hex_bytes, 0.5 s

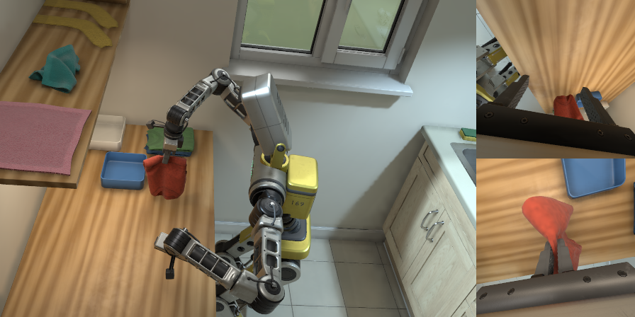R -107 1208 1382, -15 99 -1, -5 0 100, 9. L -38 1243 978, -7 86 50, -95 -21 22, 90. Base. Camera 2226, 9 64 76, 99 -14 0

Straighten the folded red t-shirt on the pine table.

800800800800800800F488008008008008008002EB800800800
